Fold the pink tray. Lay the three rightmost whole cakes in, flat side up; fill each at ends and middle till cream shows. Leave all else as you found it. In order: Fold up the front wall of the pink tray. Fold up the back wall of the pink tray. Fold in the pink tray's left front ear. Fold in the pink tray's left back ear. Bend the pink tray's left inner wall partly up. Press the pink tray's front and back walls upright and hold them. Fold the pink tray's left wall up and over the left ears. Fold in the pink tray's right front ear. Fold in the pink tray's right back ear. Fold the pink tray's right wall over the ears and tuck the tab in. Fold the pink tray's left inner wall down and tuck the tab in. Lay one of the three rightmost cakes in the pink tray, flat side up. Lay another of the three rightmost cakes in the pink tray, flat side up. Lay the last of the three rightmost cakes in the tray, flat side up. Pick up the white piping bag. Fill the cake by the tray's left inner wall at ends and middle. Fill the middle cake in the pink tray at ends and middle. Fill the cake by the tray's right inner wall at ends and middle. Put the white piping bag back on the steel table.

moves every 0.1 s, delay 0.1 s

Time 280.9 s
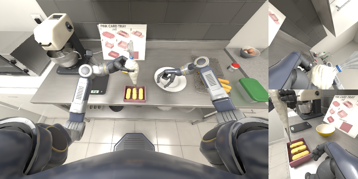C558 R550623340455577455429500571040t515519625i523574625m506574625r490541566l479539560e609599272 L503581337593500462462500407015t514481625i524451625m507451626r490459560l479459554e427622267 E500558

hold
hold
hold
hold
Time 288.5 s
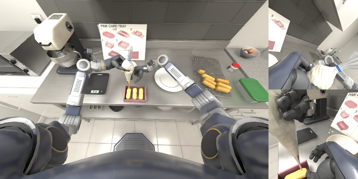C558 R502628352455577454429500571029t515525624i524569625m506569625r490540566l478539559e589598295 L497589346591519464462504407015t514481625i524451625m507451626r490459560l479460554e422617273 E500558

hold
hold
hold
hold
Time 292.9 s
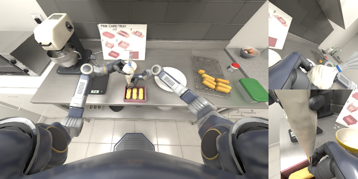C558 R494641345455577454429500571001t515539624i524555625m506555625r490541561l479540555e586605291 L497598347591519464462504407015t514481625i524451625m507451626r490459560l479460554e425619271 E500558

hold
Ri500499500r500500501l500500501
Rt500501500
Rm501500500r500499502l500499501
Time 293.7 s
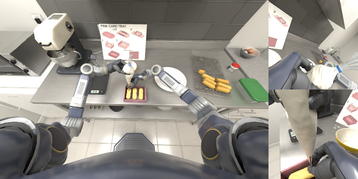C558 R494641345455577454429500571002t516538624i524555626m507555625r490540564l478539557e586605291 L497598347591519464462504407010t514478625i524453625m508453625r490459560l478459554e425619271 E500558

Lt504467489
Rl500500501 Lt504468489r500499497l500499498
hold
Ll500500499
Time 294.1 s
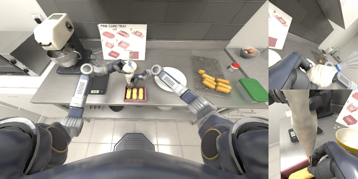C558 R494641345455577454429500571002t516538624i524555626m507555625r490540564l479539558e586605290 L497598347591519464462504407004t513473624i524455624m506455625r490457557l478458552e425619271 E500558

Lt505469489
hold
Rr500500501
Lt504473491i495511495m498511493
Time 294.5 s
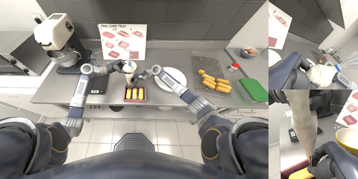C558 R494641345455577454429500571002t516538624i524555626m507555625r490540564l479539559e586605290 L497598347591519464462504407003t513472624i524454624m506454625r490457556l478458551e425619271 E500558

Lt504476493i496509496m499510494
Lt504478494m499509495
Ri500500499 Lt504478494i496507497m499508495
Lt503479494
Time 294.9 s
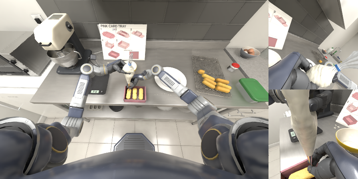C558 R494641345455577454429500571002t516538624i524555626m507555625r490540565l479539559e586605290 L497598347591519464462504407005t513474624i523454624m504454625r490457556l478458551e425619271 E500558

Lm502507496
Rt500501500i500499500m499501500 Lt503479495i498507497
Lt503480495
Rm499500500r500500499
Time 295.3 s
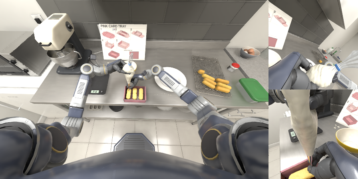C558 R494641345455577454429500571002t516538624i524556625m506555625r490540565l479539559e586605290 L497598347591519464462504407006t513475625i523454624m508454625r490457556l478458551e425619271 E500558

Rl500500499 Li497507497
Rm500499500 Lt503480495
hold
hold
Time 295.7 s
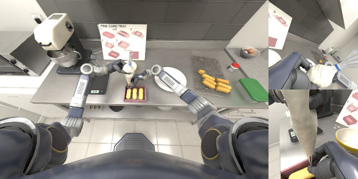C558 R494641345455577454429500571002t516539625i524556625m506555625r490540564l478539558e586605290 L497598347591519464462504407007t513475625i523454624m508454625r490457556l478458551e425619271 E500558

Lt503482496i498506498m498506497
Lt502484497i499505498m498505497
Rl501500501 Lt502486497i499504498
Lt502487498m499504498
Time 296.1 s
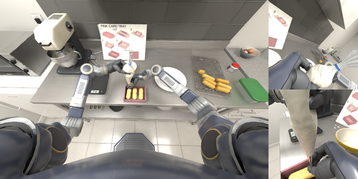C558 R494641345455577454429500571002t516538625i524556625m506555625r490540564l478539558e586605290 L497598347591519464462504407008t514476625i523453625m507453626r490457556l478458551e425619271 E500558

Rt499500500r500500501 Lt502487498i499503499l501500500
Lt502488498m499504498r500500501
Ll501501501
Lt502488498r500501502
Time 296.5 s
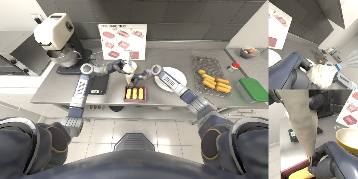C558 R494641345455577454429500571002t515538625i524555625m506555625r490540565l479539559e586605290 L497598347591519464462504407010t514478625i524453625m507452626r490457557l478458551e425619271 E500558

Lm499504498l500501502
R500499499 L500498499i499503499r500501502
R500497499 L500497499
R500493499 L501493498t502489498l501500501
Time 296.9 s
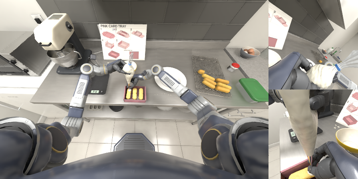C558 R494641345455577454429500571002t515538625i524555625m506555625r490540565l479539559e586605291 L497598348591519464462504407011t514478625i524452625m506452626r490459559l478460553e425619271 E500558

R500489498 L501489498
R500485496 L500486497
R500483494 L499483494
R500486489 L499486488r500500501
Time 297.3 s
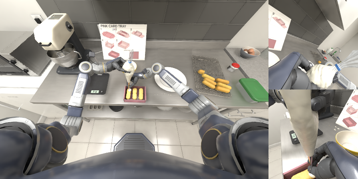C558 R494636344455577455429500571002t515538625i524555625m506555625r490540565l479539559e587604291 L497593347591519464462504407011t514478625i524452625m506452626r490459559l479460554e424619272 E500558

R499493482 L499493481
R499501481e506504491 L499500481
R499505487 L500505488
R499508494 L500508494
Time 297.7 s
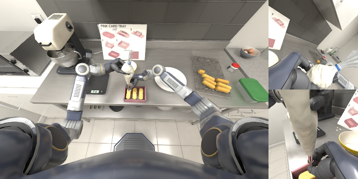C558 R494633339455577455429500571002t515538625i524555625m506555625r490540565l479539559e590605288 L496591341591519464463504407011t514478625i524452625m506452626r490459560l479460554e425620268 E500558

R500510499 L500510498
R500511500 L500511500
R500510499 L500510499
R500508498 L500508498e499500498
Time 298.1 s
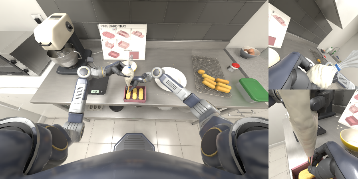C558 R494638338455577454429500571002t515538625i524555625m506555625r490540565l479539559e589606286 L496596340591518464462504407011t514478625i524452625m506452626r490459560l479460554e426622265 E500558

R501506498 L500505498
L500503499
R500501499 L500501499
hold
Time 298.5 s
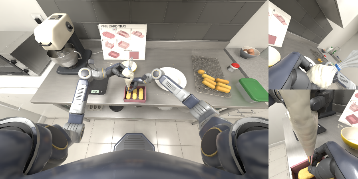C558 R494641338455577454429500571002t515538625i524555625m506555625r490540565l479539559e588608286 L496598340591519464462504407011t514478625i524452625m506452626r490459560l479460554e426622264 E500558

hold
hold
hold
hold
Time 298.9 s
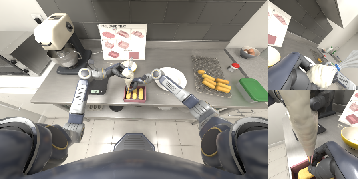C558 R494641338455577454429500571002t515538625i524555625m506555625r490540565l479539559e588608286 L496598340591519464462504407011t514478625i524452625m506452626r490459560l479460554e427622264 E500558

hold
hold
hold
hold
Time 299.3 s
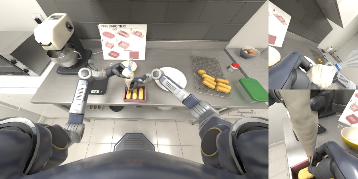C558 R494641338455577454429500571002t515538625i524555625m506555625r490540565l479539559e588608286 L496598340591519464462504407011t514478625i524452625m506452626r490459560l479460554e427622264 E500558

hold
Lt502486497i498505498m500505497l500500501
Lt503477494i497509496m499509494
Lt504467490i495513494m498514492r500500499l500500499
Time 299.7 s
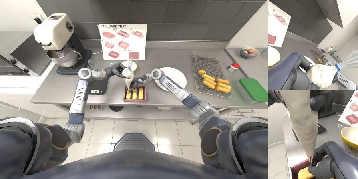C558 R494641338455577454429500571002t515538625i524555625m506555625r490540565l479539559e588608286 L496598340591519464462504407010t514477625i524452625m507452626r490459560l479460555e427622264 E500558

Lt504465487i494514493m497515491r500499497l500499498
Lt504467488
Lr500499497l500499498
Ll500499498
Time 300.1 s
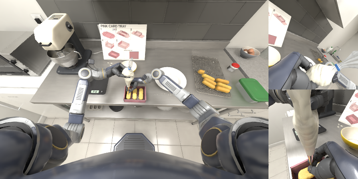C558 R494641338455577454429500571002t515538625i524555625m506555625r490540565l479539559e588608286 L496598340591519464462504407002t514471624i524454624m507454625r490458558l478459553e427622264 E500558

hold
Lt504472490i495512495m498512493
Lt504475492i496510495m498511494
Lt504478493i496509496m498510494
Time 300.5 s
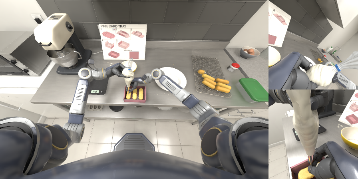C558 R494641338455577454429500571002t515538625i524555625m506555625r490540565l479539559e588608286 L496598340591519464462504407002t513471624i524454624m507454625r490457556l478458551e427622264 E500558

Lt504479494m499509495
Lt504479494i497507497r499499499
Lt503480494m498508495
Li497507497m498508496
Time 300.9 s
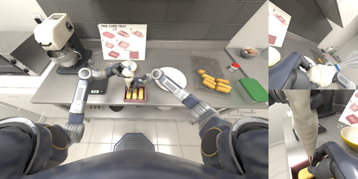C558 R494641338455577454429500571002t515538625i524555625m506555625r490540565l479539559e588608286 L496598340591519464462504407004t514473625i523454624m508454625r490457556l478458551e427622264 E500558

Lt503481495
Li498507497m498507496
hold
hold
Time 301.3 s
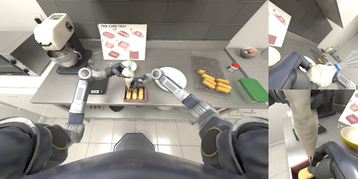C558 R494641338455577454429500571002t515538625i524555625m506555625r490540565l479539559e588608286 L496598340591519464462504407006t514474625i523453624m508453625r489457556l478458551e427622264 E500558

Lt503481495
hold
hold
hold
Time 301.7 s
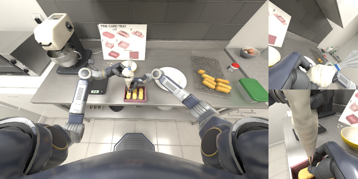C558 R494641338455577454429500571002t515538625i524555625m506555625r490540565l479539559e588608286 L496598340591519464462504407006t514474625i524454624m508453625r489457556l478458551e427622264 E500558

Lt502483496i498506498
Lt502485497i498505498m498505497
Lt502487497i498504498
Lt502488498m498504498
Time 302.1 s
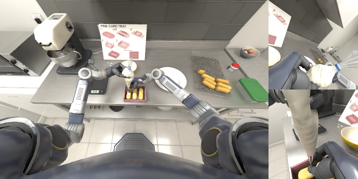C558 R494641338455577454429500571002t515538625i524555625m506555625r490540565l479539559e588608286 L496598340591519464462504407007t514475625i524453625m507453626r489457556l478458551e427622264 E500558

Lt502489498i499504499r500500501
Lr500501501l501501501
Lt502489498r500501502
Lm499504498l501501502
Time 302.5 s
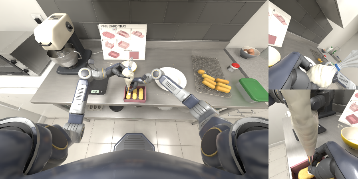C558 R494641338455577454429500571002t515538625i524555625m506555625r490540565l479539559e588608286 L496598340591519464462504407009t514476625i524453625m507452626r490457556l478458551e427622264 E500558

Lt502489498r500500502
R500499499 Li499503499
R500497499 L500498499t502489498m500504498r500501501
R500494499 L500494499l500501501
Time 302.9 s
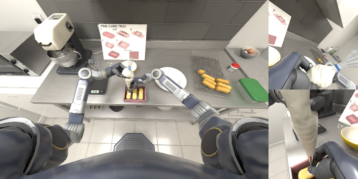C558 R494641338455577454429500571002t515538625i524555625m506555625r490540565l479539559e588608286 L496598340591519464462504407009t514477625i524453625m506452626r490458559l478459553e427622264 E500558

R501490499 L500490498
R501486498 L500486497i498503499r500500501
R500483495 L500483495
R499485489e506496500 L500485490
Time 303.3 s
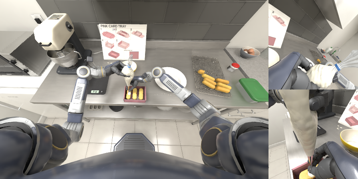C558 R494636337455577455429500571002t515538625i524555625m506555625r490540565l479539559e589607286 L496594339591519464462504407010t514477625i524452625m507452626r490459560l478460554e426622265 E500558

R499492482e507501494 L499492482
R499500481e504505490 L499499480
R499505487e501505492 L499504486
R499508493 L500508493
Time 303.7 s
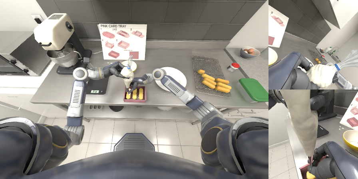C558 R493634331454577455429500571002t515538625i524555625m506555625r490540565l479539559e592607284 L496591333591519464463504407010t514477625i524452625m507452626r490459560l478460554e427623262 E500558

R500510497 L500510498
R500510499 L500510500
R500510500 L500509499
R500508499 L500508498
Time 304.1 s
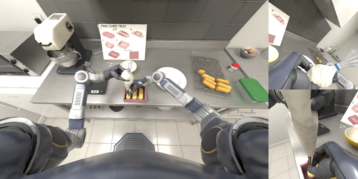C558 R493638330455577454429500571002t515538625i524555625m506555625r490540565l479539559e591609281 L496596332591518464462504407010t514477625i524452625m507452626r490459560l478460554e429625258 E500558

R500506498 L500506498
R500504499 L500504499
hold
L500500499
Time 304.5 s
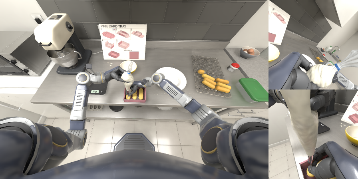C558 R493641330455577454429500571002t515538625i524555625m506555625r490540565l479539559e590610281 L496598333591519464462504407010t514477625i524452625m507452626r490459560l478460554e431625257 E500558

hold
hold
hold
hold
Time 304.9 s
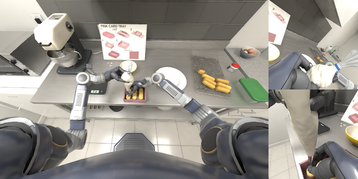C558 R493641330455577454429500571002t515538625i524555625m506555625r490540565l479539559e590610281 L496598332591519464462504407010t514477625i524452625m507452626r490459560l478460554e431625257 E500558

hold
hold
Lt502483496i498506497m499507496l501500501
Lt503473492i496511495m498512493l501500500
